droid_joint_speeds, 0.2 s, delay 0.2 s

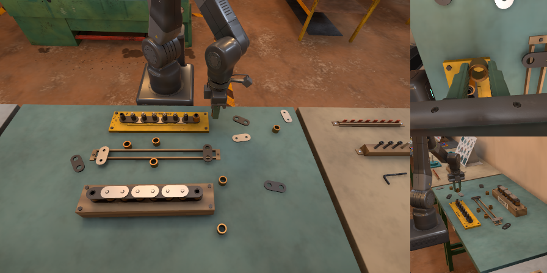R joints -49 20 111 0 49 -42, 332 212 95, 0 0 -100, 100 1 0, 25. Torso joints 441. Base. Camera 837 140 626, -60 5 -80, 2 100 5

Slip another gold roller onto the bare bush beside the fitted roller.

[0.42, -0.28, 0.35, 0.00, -0.07, -0.42, 1.00, 0.000, 0.000, 0.000, 0.00]
